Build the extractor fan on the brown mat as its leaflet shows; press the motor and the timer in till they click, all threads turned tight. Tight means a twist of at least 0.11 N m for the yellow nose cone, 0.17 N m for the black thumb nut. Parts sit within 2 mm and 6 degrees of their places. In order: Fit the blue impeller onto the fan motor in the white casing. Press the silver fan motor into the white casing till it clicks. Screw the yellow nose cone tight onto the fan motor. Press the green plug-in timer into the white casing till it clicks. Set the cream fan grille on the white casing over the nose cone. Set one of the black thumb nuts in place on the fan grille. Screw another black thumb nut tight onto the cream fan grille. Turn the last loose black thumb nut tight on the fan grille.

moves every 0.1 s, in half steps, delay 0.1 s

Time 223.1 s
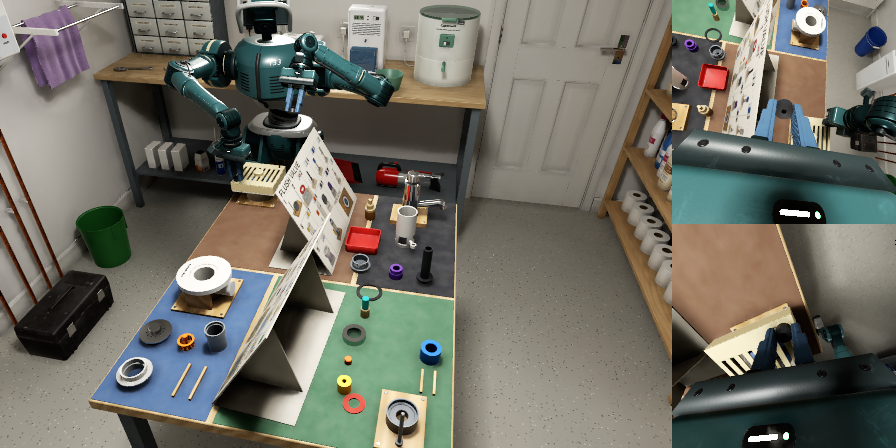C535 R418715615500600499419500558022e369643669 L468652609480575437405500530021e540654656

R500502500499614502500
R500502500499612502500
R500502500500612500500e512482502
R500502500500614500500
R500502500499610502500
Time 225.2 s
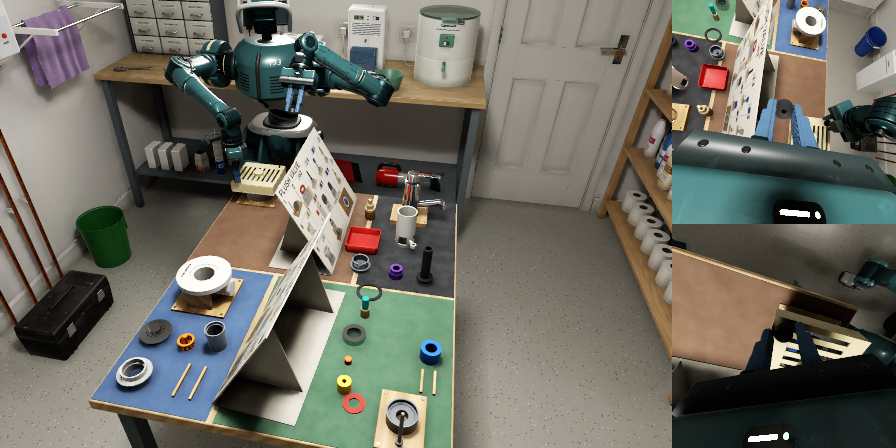C535 R418715615499600499450501587032e369641670 L468652609480575437405500530021e540654656

R500500500500384500500
R500500500500384500500
R500500500500384500500
R500500500500382500500
R500500500500382500500e498504499
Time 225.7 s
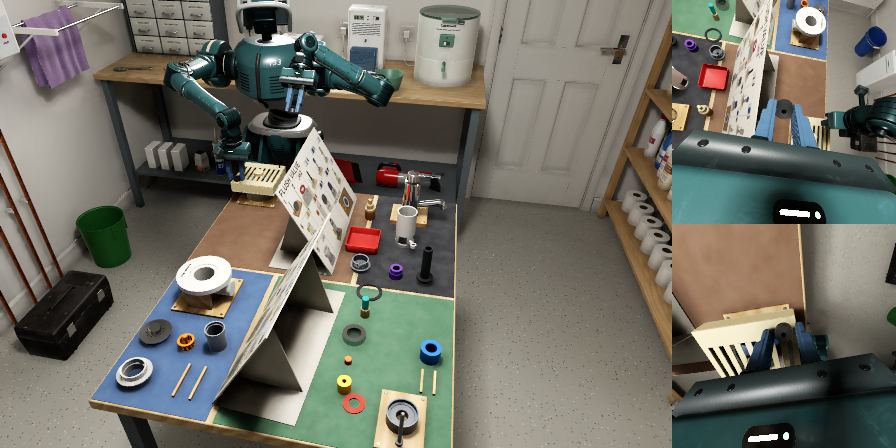C535 R418715615500600499400500493032e367645669 L468652609480575437405500530021e540654656

R500500500500382500500
R501500498500384500500
R500500500500384500500
R500500500500384500500
R500500500500384500500
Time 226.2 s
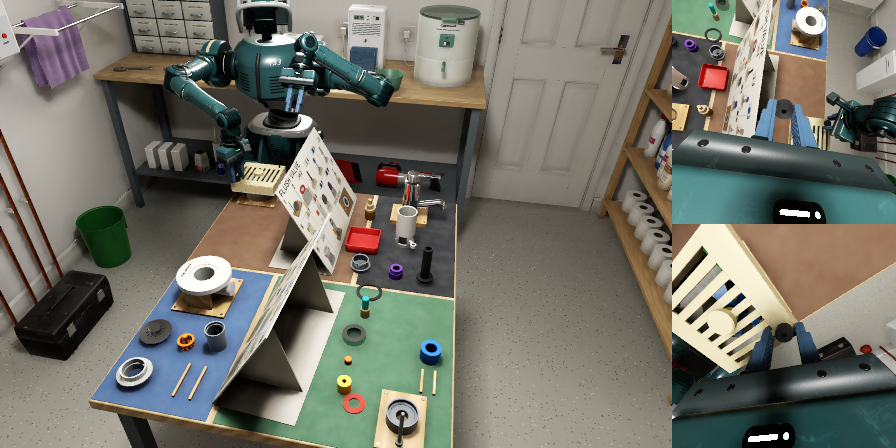C535 R418715615500600499463499407032e366648669 L468652609480575437405500530021e540654656

R500500500502384501500
R498500499500384500500
R500500500500384500500
R500500500500384500500
R502500501500382500500
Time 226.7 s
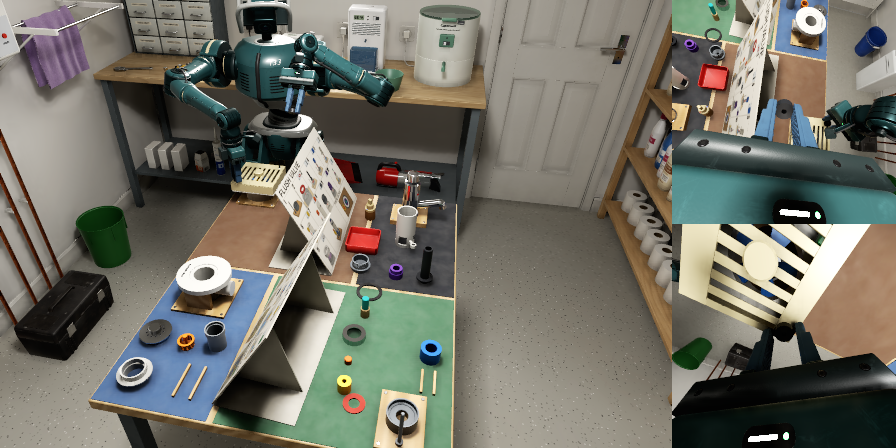C535 R418715615500600499567500426032e366650669 L468652609480575437405500530021e540654656

R500500500500384500500
R498500499501384503500e504500499
R500500500500384500500
R502500501500400500500
R500502500500422500486
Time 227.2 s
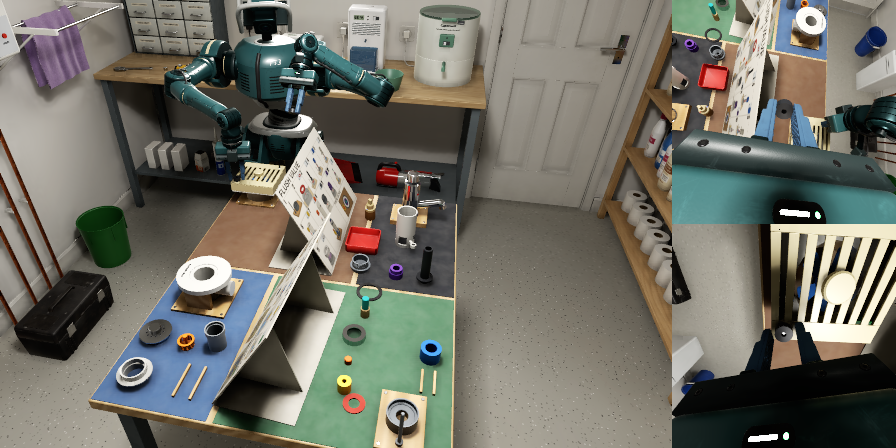C535 R417715615499600499597501523032e365652669 L468652609480575437405500530021e540654656

R500500500500452500500
hold
hold
R500500500500504500491
R500500500500540500500
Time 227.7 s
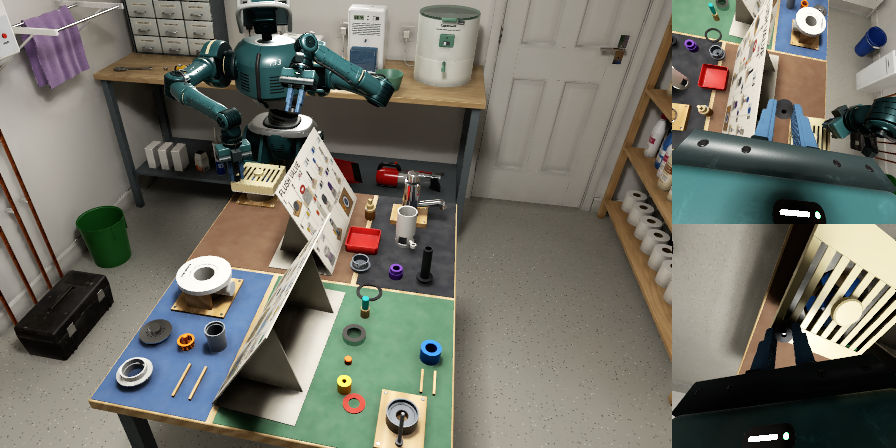C535 R418715615499600499591501542022e365652669 L468652609480575437405500530021e540654656

R500500500500584500500
R500500500500606500500
R500500500500612500500
R500500500500614500500e504488499
R500500500500612500500
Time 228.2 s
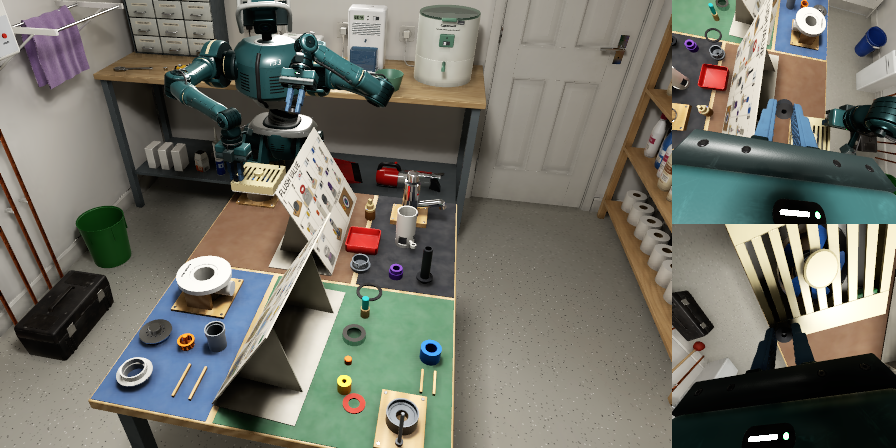C535 R418715615499600499587500450022e366650669 L468652609480575437405500530021e540654656

R500500500500612500500
R500500500500614500500
R500500500500614500500
R500500500500612500500
R500500500500612500500
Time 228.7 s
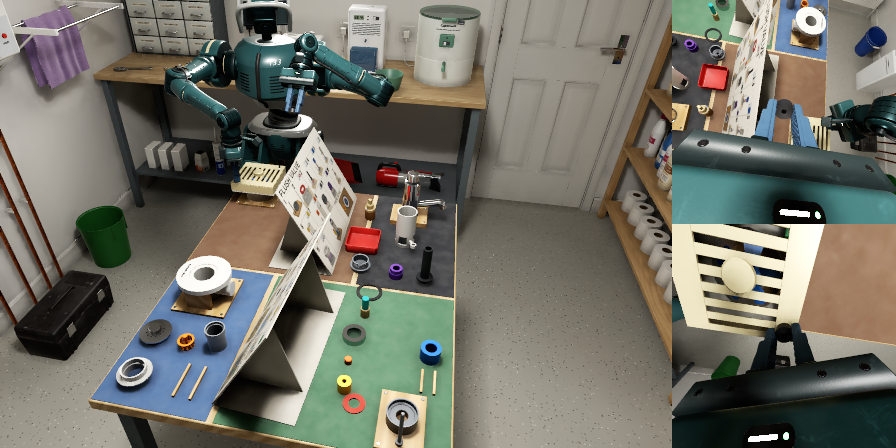C535 R418715615500600499497499400022e366649669 L468652609480575437405500530021e540654656

R500500500499614502500
R500500500499612502500
R500500500498612499500
R500500500498612499500e501484503
R500500500499614502500
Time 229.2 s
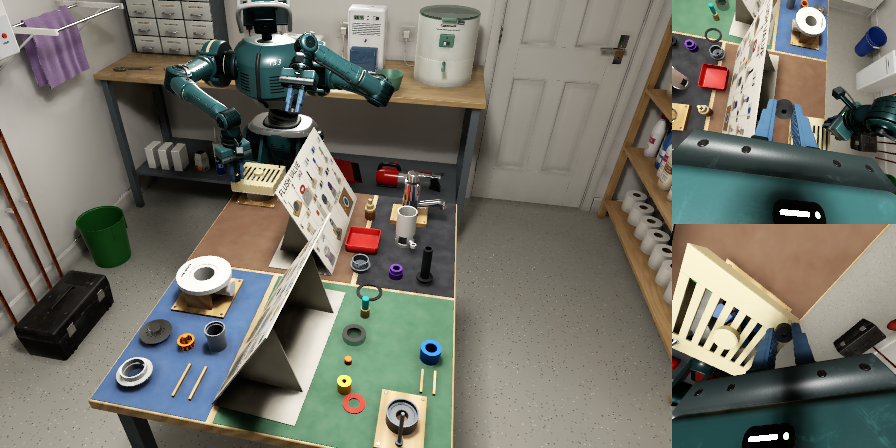C535 R418715615500600499410500456022e367646669 L468652609480575437405500530021e540654656

R500500500499614502500
R500500500500612500500
R500500500500612500500
R500500500500614500500
R500502500500614500500
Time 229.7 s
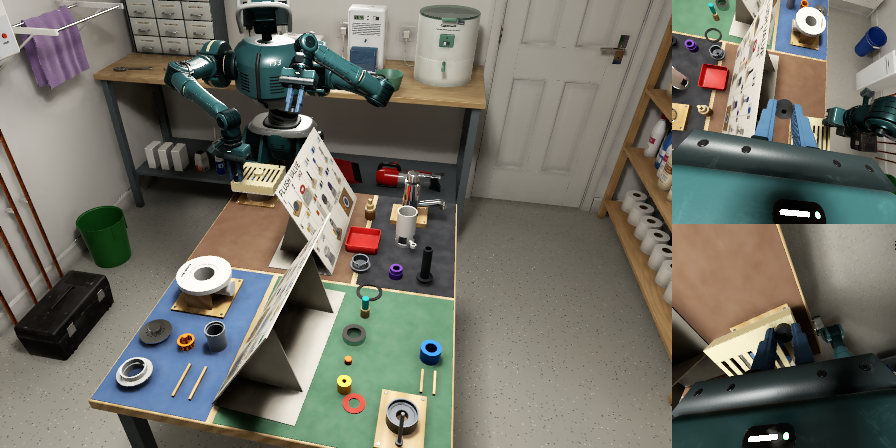C535 R418715615500600499419500559022e368643669 L468652609480575437405500530021e540654656

R500502500499612502500
R500502500499612502500
R500502500500612500500e511478504
R500502500500614500500
R500502500500610500500
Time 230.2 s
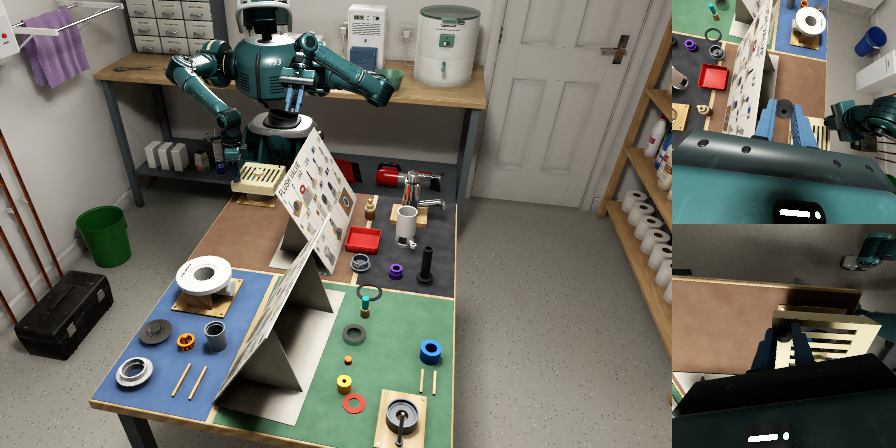C535 R418715615499600499514501599022e371638670 L468652609480575437405500530021e540654656

R500502500500574500500
R500502500500528500500
hold
hold
R500502500500500500510
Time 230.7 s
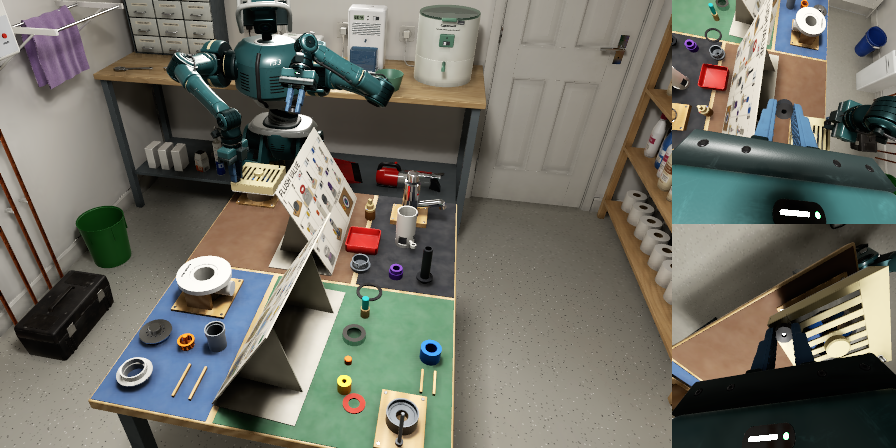C535 R418715615499600499545501589022e372637670 L468652609480575437405500530021e540654656

R500502500500500500509
hold
hold
R500498500500480500500
R500498500500434500500
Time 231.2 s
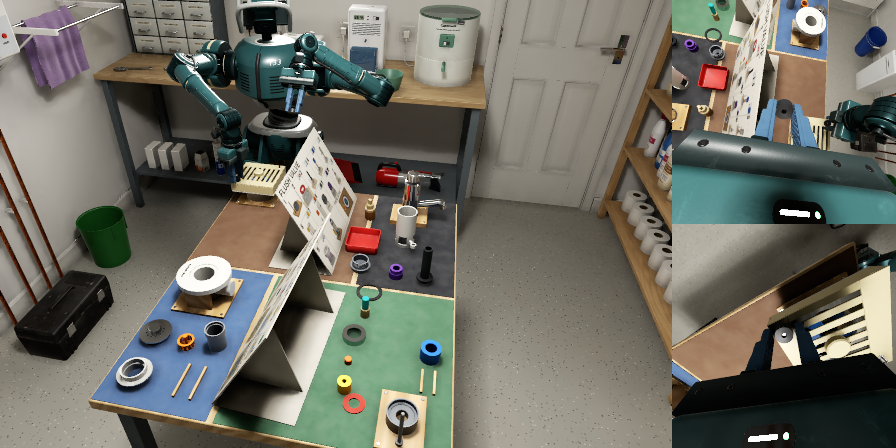C535 R418715615499600499540501592031e372638670 L468652609480575437405500530021e540654656

R500498500500398500500
R500498500500386500500
R498500499500384500500
R500502500500384500500
R500500500500384500500
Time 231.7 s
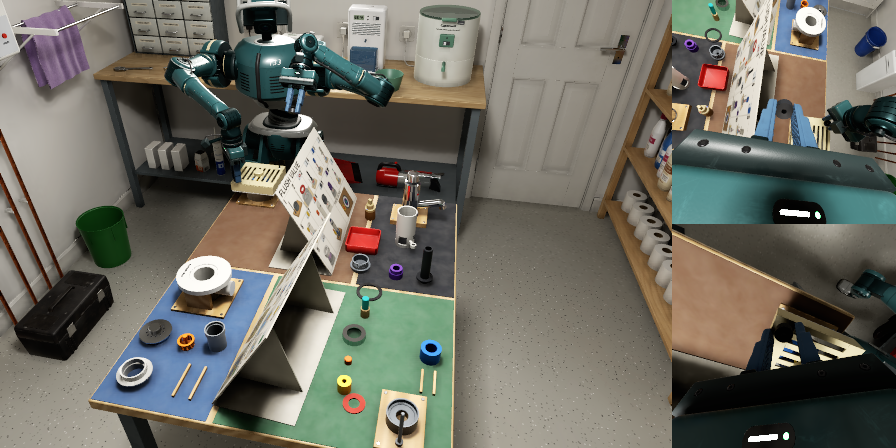C535 R417715615499600499440501580031e369642669 L468652609480575437405500530021e540654656

R500498500500384500500
R500500500500384500500
R500500500500384500500
R500500500502382501500
R500500500502382501500
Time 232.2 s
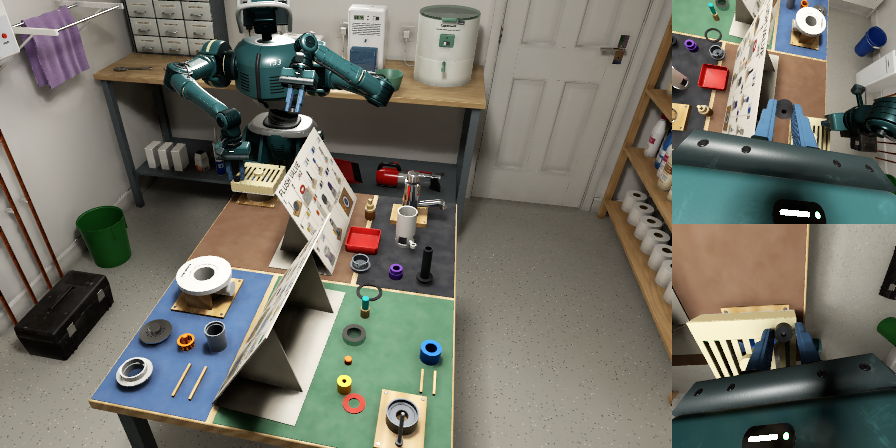C535 R417715615499600499402499482031e367646669 L468652609480575437405500530021e540654656

R503500499501384498500
R500500500501386498500
R498500499500384500500e500500500
R500500500500384500500
R502500501500384500500
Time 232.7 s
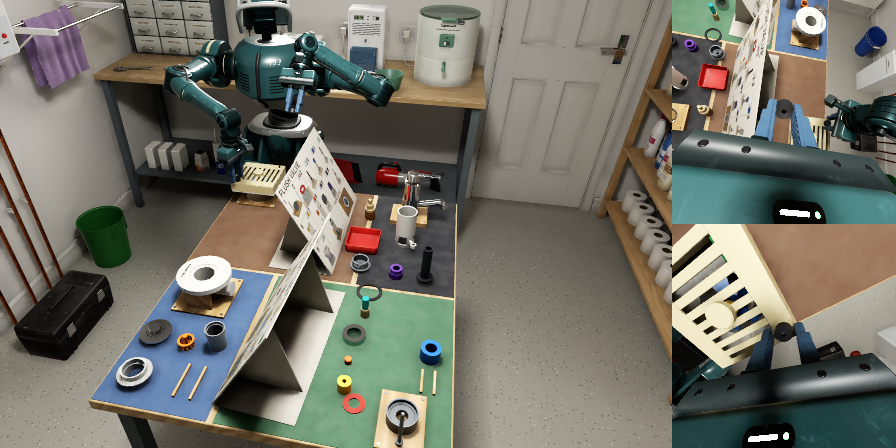C535 R418715615499600499473499404031e367648669 L468652609480575437405500530021e540654656

R500500500500384500500
R498500499502384501500
R500500500502384501500
R500500500500384500500
R500500500500384500500
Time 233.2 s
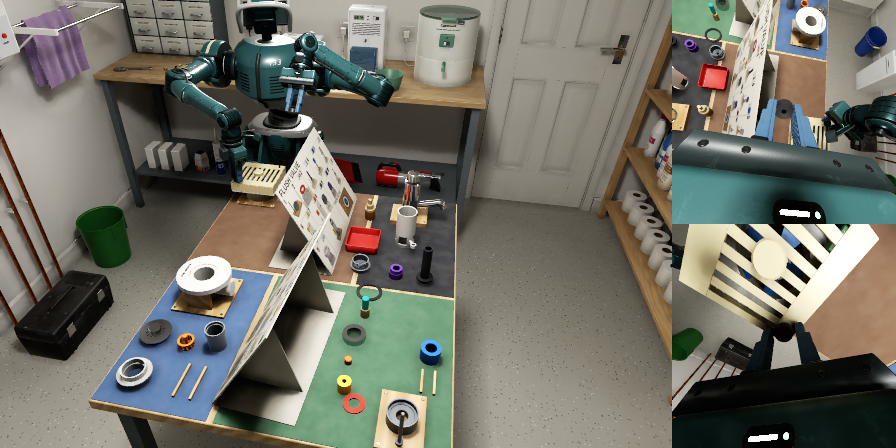C535 R418715615499600499575500434031e366650669 L468652609480575437405500530021e540654656

R500500500502384501500
R500502500502384501500
R500502500501390498500
R500500500500410500500
R500498500500436500486
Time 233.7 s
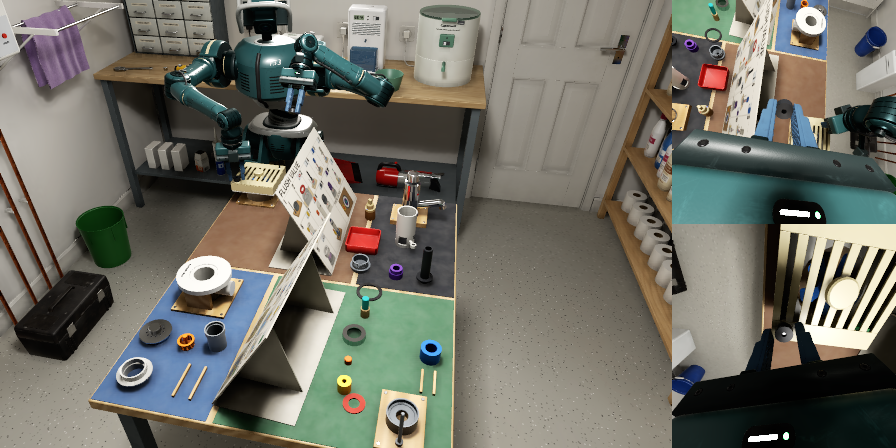C535 R417715615499600499596502529031e366652669 L468652609480575437405500530021e540654656

R502500501500470500500
R500500500500492500500
hold
R500502500500518500500
R500502500500562500500e502492501
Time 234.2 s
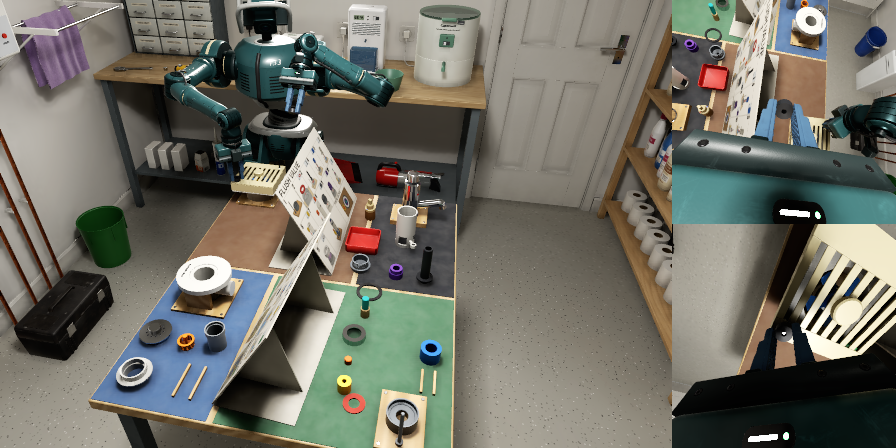C535 R418715615499600499593501537023e366652669 L468652609480575437405500530021e540654656

R500502500500598500490
R500502500500612500500
R500502500500614500500
R500502500500614500500
R500502500500612500500
